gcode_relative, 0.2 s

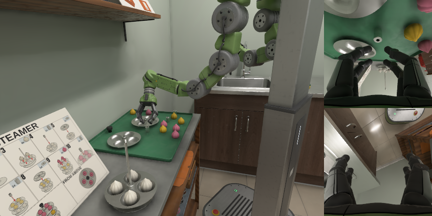R 410 -342 212, 0 0 -100, 0 100 0, 126, tips 18 -74 147, 18 74 147, -18 74 147, -18 -74 147. L 432 385 77, -34 49 -80, -83 -56 0, 27, tips 18 22 147, 18 -22 146, -18 -22 147, -18 22 146. Base. Camera -345 974 490, 70 -63 -33, -69 -73 -5

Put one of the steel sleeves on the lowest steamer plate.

T2 G91 G1 X0.5 Y0.7 Z-20.6 A0.0 B0.0 C0.0 S31.2
T2 M100 (thumb) 0.0 1.9 0.0
T2 M100 (index) 0.0 -1.9 0.1
T2 M100 (middle) 0.0 -2.3 0.1
T2 M100 (ring) 0.0 1.9 0.1
